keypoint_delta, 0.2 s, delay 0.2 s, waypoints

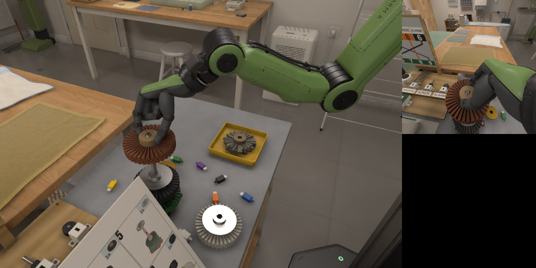R -115 357 443, -30 84 -45, -84 0 54, 22, tips 15 20 124, 15 69 125, 7 45 63, -10 42 56. Camera 594, -1 63 78, 100 1 0

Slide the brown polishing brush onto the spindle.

R499551499489501511515501494t501515496i502485496m500500500r500500500
